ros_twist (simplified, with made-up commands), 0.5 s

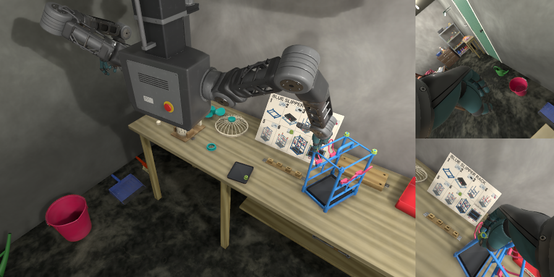R 253 -569 292, 0 0 -100, 100 -3 0, 11, tips 15 35 124, 23 62 125, 6 61 125, -11 43 56. L 113 523 453, -1 1 -100, 95 -30 -1, 26, tips 15 -26 124, 24 -68 126, 6 -67 125, -10 -40 66. Base. Camera -733 -682 1078, 64 44 -63, 55 -84 -3

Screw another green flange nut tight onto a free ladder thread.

right_twist: {linear: {x: 0.002, y: 0.001, z: 0.000}, angular: {x: 0.00, y: 0.00, z: -0.45}}
right_gripper: {position: 0.000}
right_thumb: {thumb_x: -0.001, thumb_y: -0.002, thumb_z: 0.001}
right_index: {index_x: 0.000, index_y: 0.000, index_z: 0.000}
right_middle: {middle_x: 0.002, middle_y: -0.001, middle_z: 0.001}
right_ring: {ring_x: 0.000, ring_y: 0.000, ring_z: 0.000}
left_twist: {linear: {x: 0.000, y: 0.000, z: 0.000}, angular: {x: 0.00, y: 0.00, z: 0.00}}
left_gripper: {position: 0.027}
left_thumb: {thumb_x: 0.000, thumb_y: 0.000, thumb_z: 0.000}
left_index: {index_x: 0.000, index_y: 0.000, index_z: 0.000}
left_middle: {middle_x: 0.000, middle_y: 0.000, middle_z: 0.000}
left_ring: {ring_x: 0.000, ring_y: 0.000, ring_z: 0.000}
cmd_vel: {linear: {x: 0.000, y: 0.000}, angular: {z: 0.000}}
